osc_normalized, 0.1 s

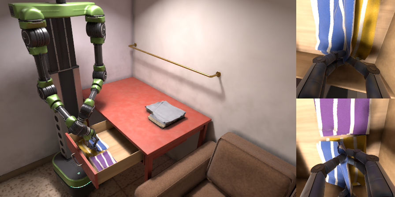R 388 -99 703, 2 13 -99, -14 -98 -14, 0, tips 0 -8 142, 12 8 144, -12 8 144. L 239 -77 703, 2 13 -99, -14 -98 -13, 0, tips 0 6 141, 12 -7 144, -12 -7 144. Base. Camera 1437 -728 1747, -57 67 -47, 75 66 4

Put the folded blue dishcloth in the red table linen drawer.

[-0.003, -0.021, -0.020, -0.035, 0.000, 0.001, 1.00, 0.000, 0.000, 0.000, 0.000, 0.000, 0.000, 0.000, 0.000, 0.000, -0.005, -0.021, -0.022, -0.032, 0.006, 0.000, 1.00, 0.000, 0.000, 0.000, 0.000, 0.000, 0.000, 0.000, 0.000, 0.000, 0.000, 0.000, 0.000]
